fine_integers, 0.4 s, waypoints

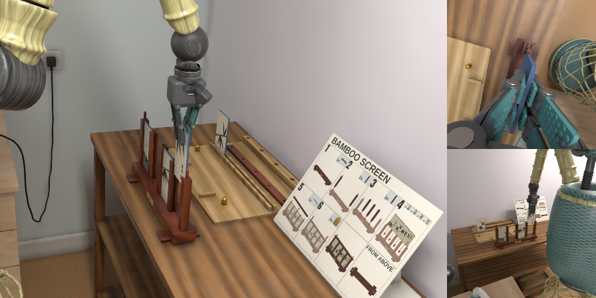R 414 -453 288, 0 0 -100, -71 70 0, 4. Base. Camera -718 -955 849, 85 30 -43, 37 -92 10
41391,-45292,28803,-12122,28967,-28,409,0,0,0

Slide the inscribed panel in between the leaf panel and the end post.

41391,-45292,20803,-12155,28970,79,2,7,0,-8
